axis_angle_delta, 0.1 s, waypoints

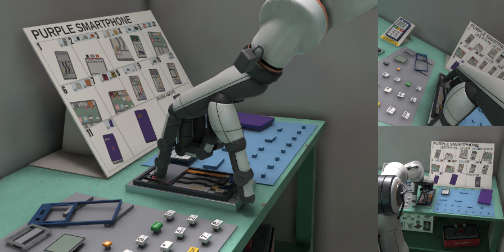R 591 72 801, 4 9 -100, 99 -13 2, 99, tips 22 -15 175, 22 148 176, 8 62 106, -14 57 94, -30 56 84. Base. Camera 281 654 1098, 47 -83 -30, -88 -47 -5

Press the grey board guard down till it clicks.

position: -0.2 -0.4 -0.1; rotation: -0.03 -0.01 1.00 3.2; gripper: 9.9; thumb: 0.0 0.0 0.0; index: 0.0 0.0 0.0; middle: 0.0 0.0 0.0; ring: 0.0 0.0 0.0; little: 0.1 0.0 0.0
base: 0.0 0.0 0.0
